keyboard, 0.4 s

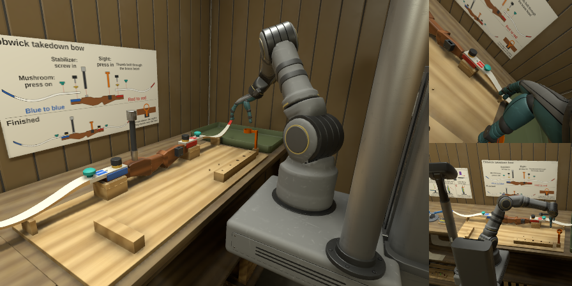R 120 207 1032, 0 100 -1, -81 0 59, 77, tips 13 -5 105, 20 84 105, 5 84 105. Base. Camera 388, 1 29 96, 100 -3 0

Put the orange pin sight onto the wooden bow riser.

> d31 f13 w22 q3 x1
